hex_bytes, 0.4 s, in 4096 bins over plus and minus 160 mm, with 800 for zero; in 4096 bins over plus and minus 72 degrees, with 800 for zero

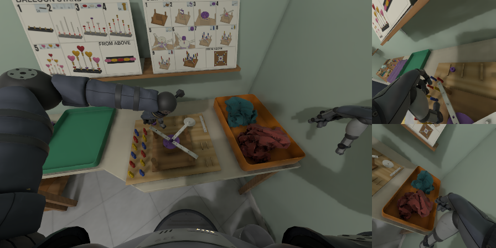R 440 316 233, 0 100 0, 0 0 100, 92, tips 15 -12 123, 19 106 124, 4 84 122, -13 90 122, -28 98 106. L -144 459 400, -1 100 0, 80 1 -60, 30, tips 16 -16 107, 16 -78 107, 7 -43 74, -10 -40 66, -21 -39 60. Base. Head 0 49. Camera 634, 0 75 66, 100 0 0

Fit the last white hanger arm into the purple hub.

8008008008008008004118008008007EB8007FF8186F46478146B45AE8395F95C7800800800800800800AF9800800800800800800800800800800800800800800800800800800800800
